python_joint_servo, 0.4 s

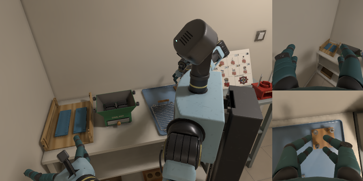R joints 67 119 -104 90 -98 37 -43, 199 -743 110, 17 -39 -91, -92 -40 0, 27, tips 19 -22 131, 19 22 131, -19 22 131, -19 -22 131. L joints -1 42 68 132 -80 89 -97, 367 392 490, 88 -43 -21, -43 -90 6, 112, tips 19 66 131, 19 -66 131, -19 -66 131, -19 66 131. Torso joints 799. Base. Camera 52 622 897, 30 -79 -54, -95 -32 -6
right.servo_j([1.171, 2.081, -1.819, 1.569, -1.717, 0.638, -0.752])
right.gripper.move(0.027)
right.move_thumb(0.019, -0.022, 0.131)
right.move_index(0.019, 0.022, 0.131)
right.move_middle(-0.019, 0.022, 0.131)
right.move_ring(-0.019, -0.022, 0.131)
left.servo_j([-0.013, 0.731, 1.191, 2.297, -1.401, 1.549, -1.700])
left.gripper.move(0.112)
left.move_thumb(0.019, 0.066, 0.131)
left.move_index(0.019, -0.066, 0.131)
left.move_middle(-0.019, -0.066, 0.131)
left.move_ring(-0.019, 0.066, 0.131)
torso.move(0.799)
base.move(0.000, 0.000, 0.000)

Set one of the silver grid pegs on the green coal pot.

right.servo_j([1.167, 2.019, -1.896, 1.520, -1.727, 0.561, -0.714])
right.gripper.move(0.028)
right.move_ring(-0.019, -0.023, 0.131)
